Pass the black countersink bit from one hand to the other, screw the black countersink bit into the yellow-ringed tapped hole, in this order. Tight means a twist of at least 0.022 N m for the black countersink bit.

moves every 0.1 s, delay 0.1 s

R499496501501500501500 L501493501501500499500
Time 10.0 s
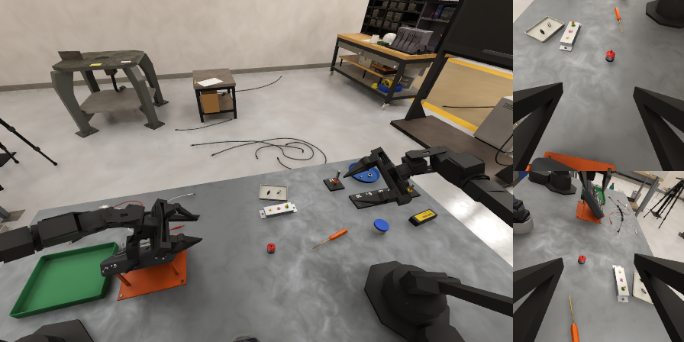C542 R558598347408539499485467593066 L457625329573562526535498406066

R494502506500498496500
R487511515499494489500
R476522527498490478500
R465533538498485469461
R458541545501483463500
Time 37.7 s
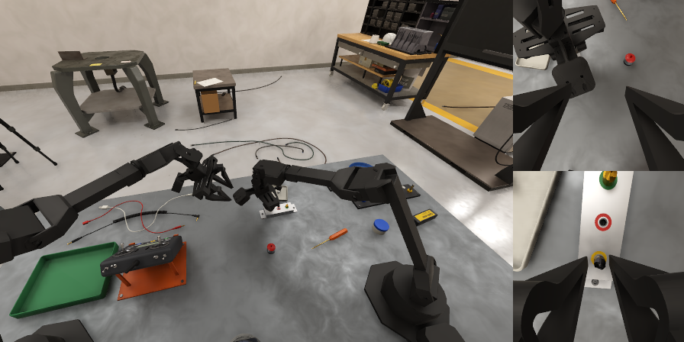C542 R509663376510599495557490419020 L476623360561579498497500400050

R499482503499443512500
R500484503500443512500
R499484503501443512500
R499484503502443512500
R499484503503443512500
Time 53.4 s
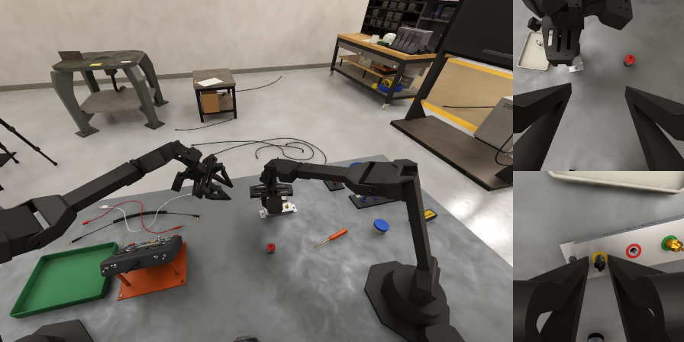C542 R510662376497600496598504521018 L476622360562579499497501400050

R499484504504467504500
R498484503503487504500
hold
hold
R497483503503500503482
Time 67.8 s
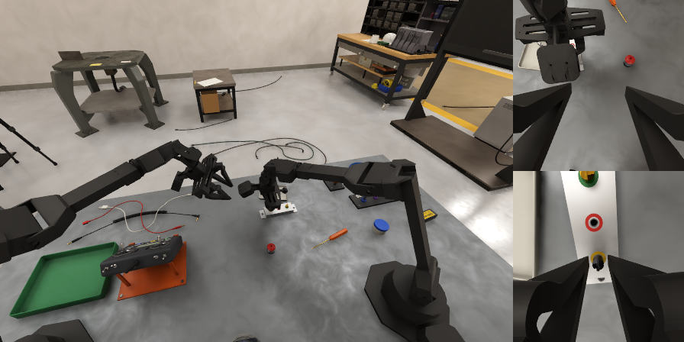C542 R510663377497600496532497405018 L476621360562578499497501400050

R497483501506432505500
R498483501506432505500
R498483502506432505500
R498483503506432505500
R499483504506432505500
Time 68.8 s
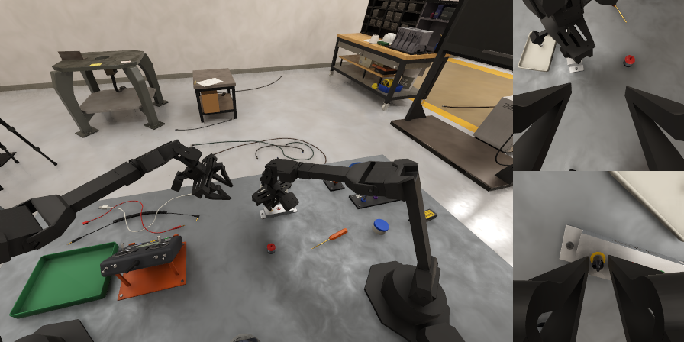C542 R511663377497600496583505556018 L476621360562578499497501400050

hold
R497484503503500503482
hold
hold
R497484504
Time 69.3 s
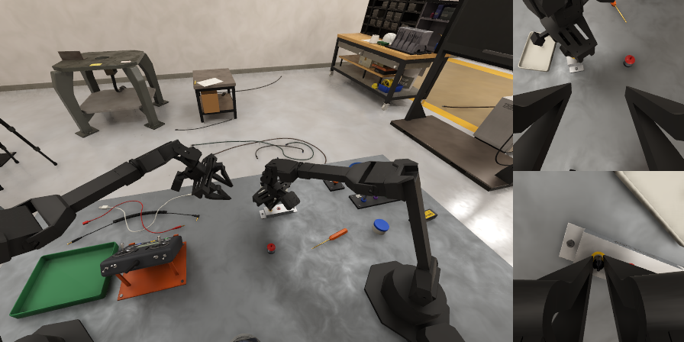C542 R511663376497600496582505557009 L476621360562578499497501400050

R496486503502512502500
R495490502501534501500
R494492502500555500500
R494493502499565499500
R494493502499568499500
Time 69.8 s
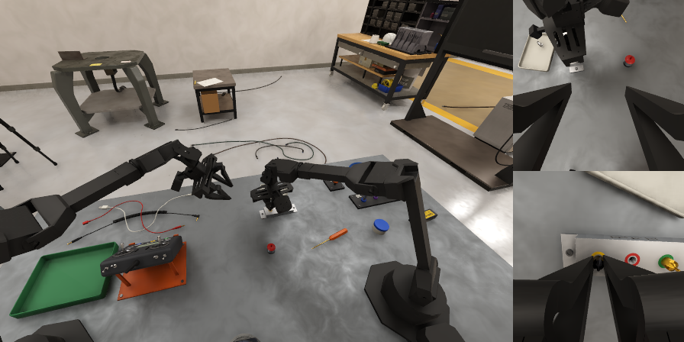C542 R510663376497600496600504507009 L476621360562578499497501400050

R494493502499568499500
R494493503499568499500
R495493503499568499500
R495493504499568499500
R496493505499568499500
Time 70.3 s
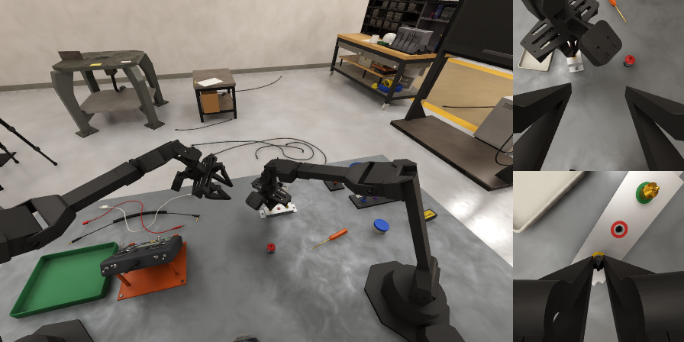C542 R510663377497600496557498418009 L476621360562578499497501400050

R496493506499568499500
R497493506499568499500
R497493506499568499500
R497492506499569499500
R497492505499569500500
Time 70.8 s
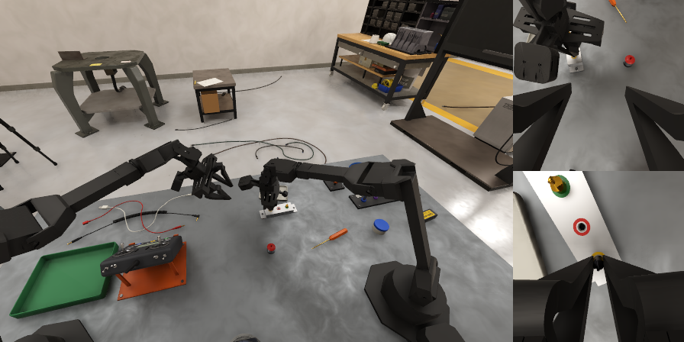C542 R510663377497600496449495414009 L476621360562578499497501400050

R498491504499569500500
R499488504499569500500
R498485504499569501500
R498483504500569502500
R498483504500568501500
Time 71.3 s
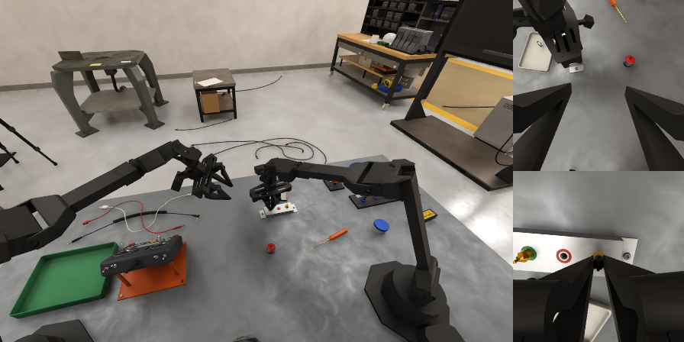C542 R510663377497600495401497490009 L476621360562578499497501400050

R498483503500568501500
R497483503500568501500
R497483503500569501500
R497483502500568501500
R496484501500568501500
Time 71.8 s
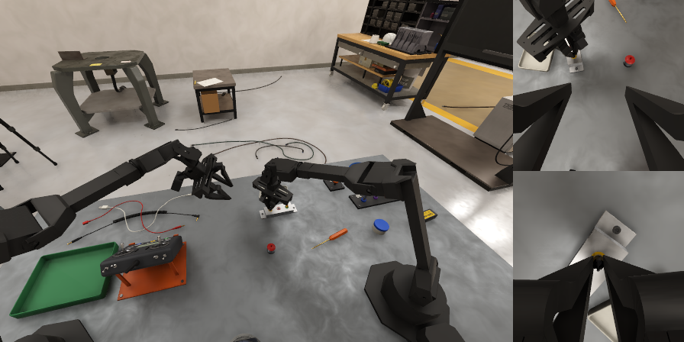C542 R511663377497600495449503586009 L476621360562578499497501400050

R496484501500568502500
R495484500500568502500
R495484500500568501500
R495484501500555501500
R495484501501533502500
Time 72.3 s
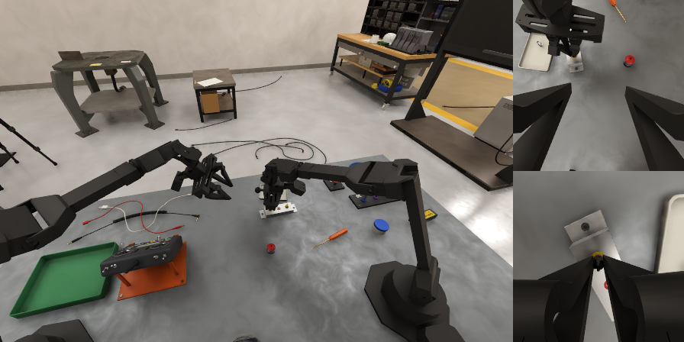C542 R511663377497600496541505591009 L476621360562578499497501400050

R495484501502513503500
hold
hold
R495484502503501503510
R495484502503501503509
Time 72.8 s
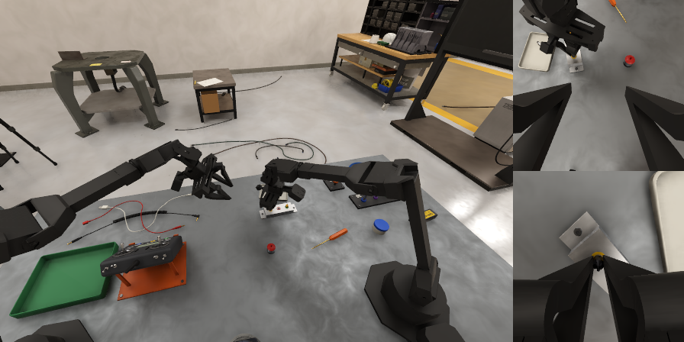C542 R511663377497600496546505588017 L476621360562578499497501400050

hold
R496484502
R496485503503487504500
R498487505504464504500
R498489506504443504500
R498492506504434504500
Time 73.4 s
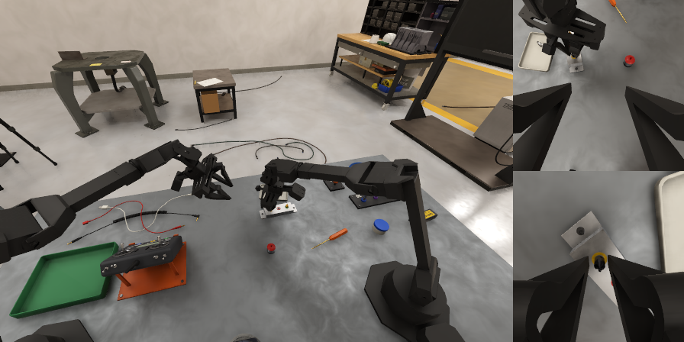C542 R511663377497600496514505599018 L476621360562578499497501400050

R497493506504432504500
R497494505504432504500
R496494505504432504500
R496494504504432504500
R496493504504432504500
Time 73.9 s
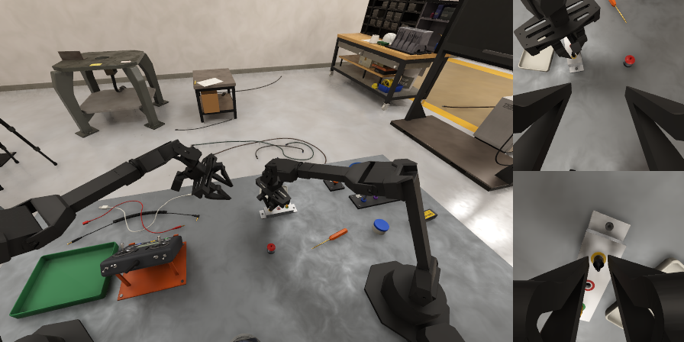C542 R510663377497600496422500563018 L476621360562578499497501400050

R495493503504432504500
R495493503504432503500
R494493502504431503500
R494493502504431503500
R494493501504431504500
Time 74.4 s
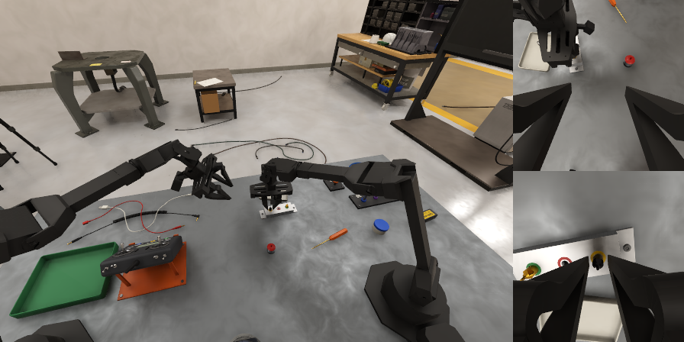C542 R510663377497600496403496476018 L476621360562578499497501400050

R495492501504431504500
R496490500505432504500
R496487500505432505500
R496485500506432505500
R496484501506431505500
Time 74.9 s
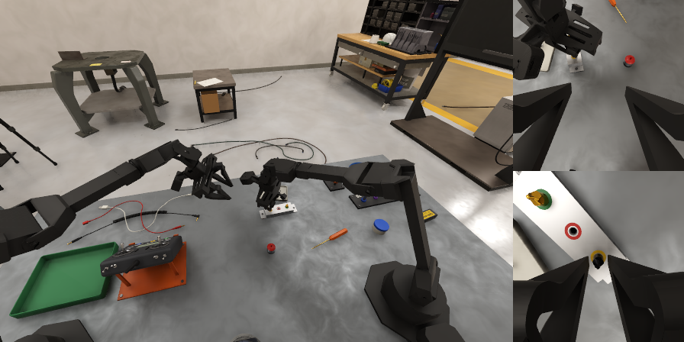C542 R510663377497600496482495402018 L476621360562578499497501400050

R496482501506431506500
R497482501506431506500
R497482501506432505500
R498483501506432505500
R498484502506432505500
